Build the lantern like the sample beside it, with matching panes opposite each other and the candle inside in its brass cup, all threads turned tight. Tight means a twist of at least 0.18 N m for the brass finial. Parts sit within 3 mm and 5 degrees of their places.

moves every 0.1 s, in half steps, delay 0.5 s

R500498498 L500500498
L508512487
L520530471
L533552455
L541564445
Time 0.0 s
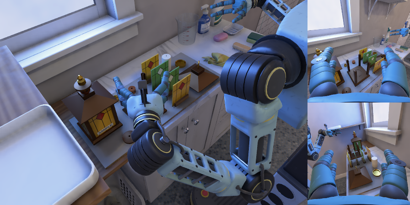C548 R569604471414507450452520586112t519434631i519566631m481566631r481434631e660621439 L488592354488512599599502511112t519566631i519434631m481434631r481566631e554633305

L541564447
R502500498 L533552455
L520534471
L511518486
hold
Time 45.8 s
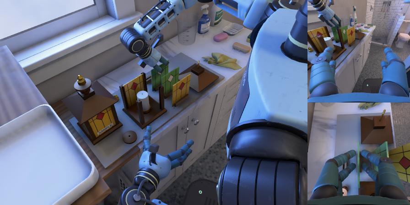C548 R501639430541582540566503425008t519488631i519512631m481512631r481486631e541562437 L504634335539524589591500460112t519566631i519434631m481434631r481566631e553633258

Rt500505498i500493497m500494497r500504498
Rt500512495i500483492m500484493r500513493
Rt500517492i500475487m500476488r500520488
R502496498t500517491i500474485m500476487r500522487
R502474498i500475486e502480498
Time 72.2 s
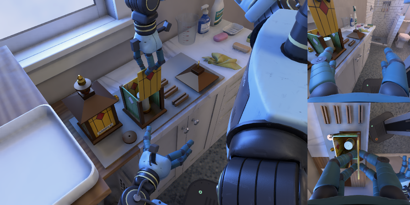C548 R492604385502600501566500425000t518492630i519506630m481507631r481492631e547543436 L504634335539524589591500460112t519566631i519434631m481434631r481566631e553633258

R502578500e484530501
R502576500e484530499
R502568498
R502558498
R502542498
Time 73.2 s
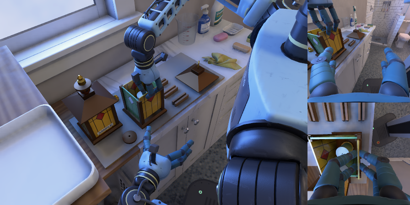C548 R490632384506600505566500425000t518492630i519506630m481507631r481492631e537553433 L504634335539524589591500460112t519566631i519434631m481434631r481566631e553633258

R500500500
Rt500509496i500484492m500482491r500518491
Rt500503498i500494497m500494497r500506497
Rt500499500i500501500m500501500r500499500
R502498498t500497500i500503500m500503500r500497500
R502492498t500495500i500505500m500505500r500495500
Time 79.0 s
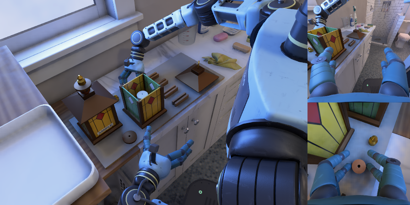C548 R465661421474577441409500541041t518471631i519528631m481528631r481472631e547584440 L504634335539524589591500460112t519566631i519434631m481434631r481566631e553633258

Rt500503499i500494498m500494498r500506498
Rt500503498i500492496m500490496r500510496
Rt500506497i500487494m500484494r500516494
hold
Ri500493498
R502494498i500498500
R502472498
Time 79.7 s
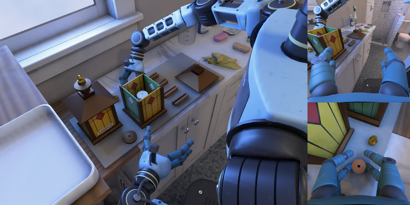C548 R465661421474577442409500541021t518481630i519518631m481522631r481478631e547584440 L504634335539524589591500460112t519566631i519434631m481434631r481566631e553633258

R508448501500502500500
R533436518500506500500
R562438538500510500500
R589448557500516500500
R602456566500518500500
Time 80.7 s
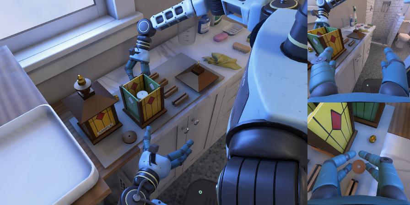C548 R474650426470577444411500546004t518487628i519507627m481521630r481478631e560577447 L504634335539524589591500459112t519566631i519434631m481434631r481566631e553633258

R629466516500520498500
R630466502500518498500
R630466492498518498500
R629468484498518500500e629506418
R626470481498516500500
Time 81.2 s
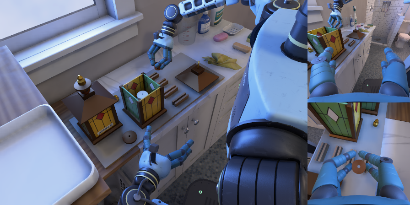C548 R498642440462577448419499559004t518487628i519507627m481521630r481478631e588572450 L504634335539524589591500459112t519566631i519434631m481434631r481566631e553633258

R601482482498514500500
R574496487498510498500
R540504493
R517504497
hold
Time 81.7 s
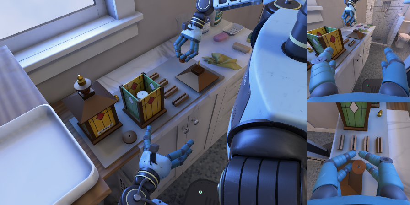C548 R529634441454577456430499571004t518487628i519507627m481521630r481478631e625572433 L504633335539524589591500459112t519566631i519434631m481434631r481566631e553633258

hold
hold
hold
hold
R500498498
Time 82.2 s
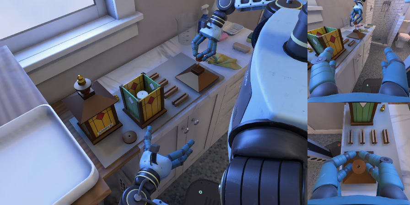C548 R541633439452577458434500575004t518487628i519507627m481521630r481478631e632571426 L504633335539524589591500460112t519566631i519434631m481434631r481566631e553633258

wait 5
R498504498
R496510497
R496516499
R498518500
R500526498
R501534496
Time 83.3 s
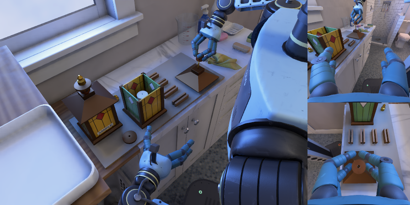C548 R541633439452577458434500575004t518487628i519507627m481521630r481478631e632571426 L504633335539524589591500460112t519566631i519434631m481434631r481566631e553633258

R501540496
R500542498
R500536498
R500526498
hold
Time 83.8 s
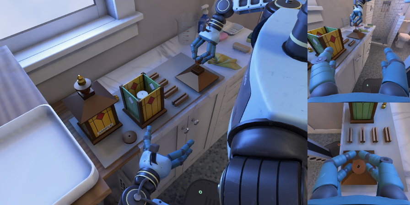C548 R541637439452577458434500575004t518487628i519507627m481521630r481478631e631571427 L504633335539524589591500460112t519566631i519434631m481434631r481566631e553633258

R500504498
hold
hold
hold
hold
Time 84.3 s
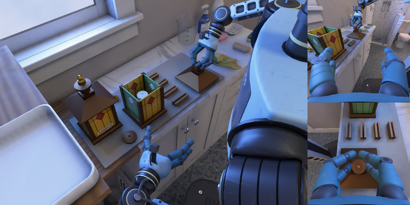C548 R541646439452577457434500575004t518487628i519507627m481521630r481478631e629572430 L504633335539524589591500460112t519566631i519434631m481434631r481566631e553633258

R498498498
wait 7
Rt500495501i500506501m500491497r500509497
Rt500485503i500519504m500505500r500496500
R501496496t500477503i500528504m500515500r500485500
Rt500481502i500525503m500517500r500484500
hold
Rm500506500r500494500
hold
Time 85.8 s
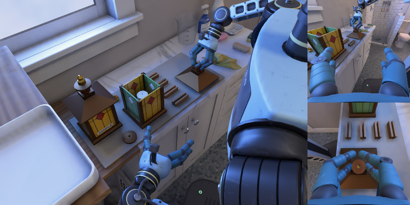C548 R541646439452577458434500575010t518484628i519510627m481522630r481478631e629572430 L504633335539524589591500460112t519566631i519434631m481434631r481566631e553633258

hold
hold
R498496498500498498500
R492472490501494492500
R485444481503486482500e487492514
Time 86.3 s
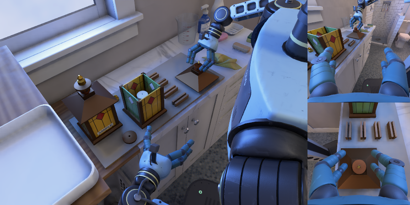C548 R541645439452577458434500575058t518463631i519537631m481538631r481463631e629572430 L504633335539524589591500460112t519566631i519434631m481434631r481566631e553633258

R472418466506476471500e468494531
R464406455508468459500
R457398447509462451500
R454396442508460449500
R449398435509458451500
R447404427510456457500
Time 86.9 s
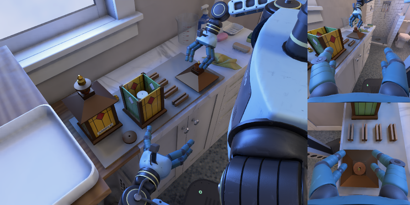C548 R539640437459580456430504572059t518462631i519538631m481538631r481462631e628571430 L505634335539524589591500460112t519566631i519434631m481434631r481566631e553633258

R444424410511454472500
R440446395510452490500
R441472383508454510500
R443494379505456525500e410484503
R445510380504458535500e423490500
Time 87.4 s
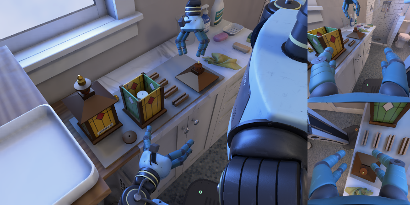C548 R531618425503590457418527551059t518462631i519538631m481538631r481462631e608569444 L504634335539524589591500460112t519566631i519434631m481434631r481566631e553633258

R445518380502460541500e424490494
R445520380502460543500e419498489
R443520379502460545500
R443520379502460545500
R443524381502460543500
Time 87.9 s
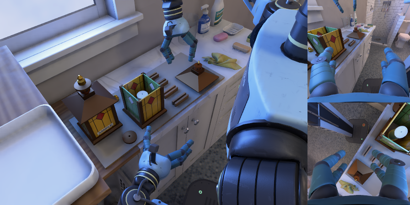C548 R518610403516594469405524522059t518462631i519538631m481538631r481462631e580567450 L504634335539524589591500460112t519566631i519434631m481434631r481566631e553633258

R440532387503466537500
R436544398504474531500e403508455
R436552421506488522500e410512450
R439560446508500512500
R445564467510510502500
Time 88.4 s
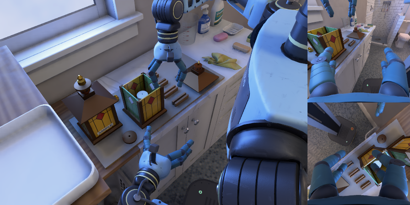C548 R504615377495596474401493492059t518462631i519538631m481538631r481462631e561566448 L504634335539524589591500460112t519566631i519434631m481434631r481566631e553633258

R448568484511518494500
R448570496512524490500
R449570503513528486500
R450572505513530486500
R450572507513530484500
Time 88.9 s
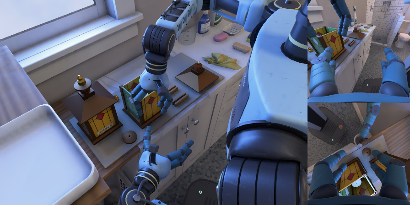C548 R490625359483596478405478478059t518462631i519538631m481538631r481462631e540568438 L504633335539524589591500460112t519566631i519434631m481434631r481566631e553633258

R450574507513530484500e458522443
R450572509513530484500e460526440
R456564508512526488500e464526440
R464552507510522490500
R478534506507514493500
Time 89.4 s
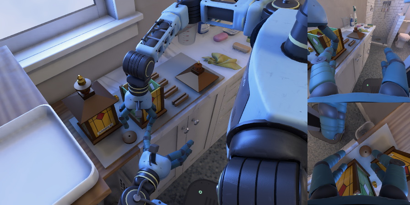C548 R477642358490599491401490497059t518462631i519538631m481538631r481462631e527576425 L504634335539524589591500460112t519566631i519434631m481434631r481566631e553633258

hold
hold
hold
hold
R502500500
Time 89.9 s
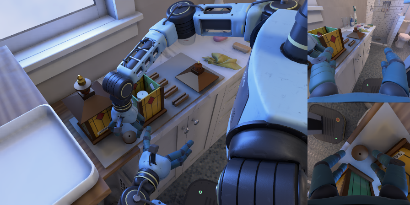C548 R469655360500600499401500514059t518462631i519538631m481538631r481462631e520580414 L504634335539524589591500460112t519566631i519434631m481434631r481566631e553633258

R502500500
hold
R504502503
hold
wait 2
R504516501
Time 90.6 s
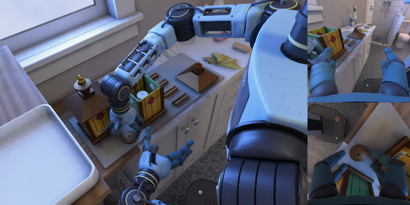C548 R468656360500600501401500516059t518462631i519538631m481538631r481462631e520581412 L504634335539524589591500460112t519566631i519434631m481434631r481566631e553633258

R504534503498500502500
R504544503
R504540503
R504526501
hold
hold
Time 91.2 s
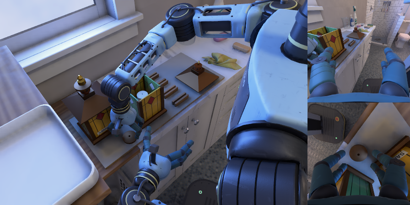C548 R468658360500600500401500516059t518462631i519538631m481538631r481462631e520583412 L504634335539524589591500460112t519566631i519434631m481434631r481566631e553633258

hold
hold
hold
hold
R502496498
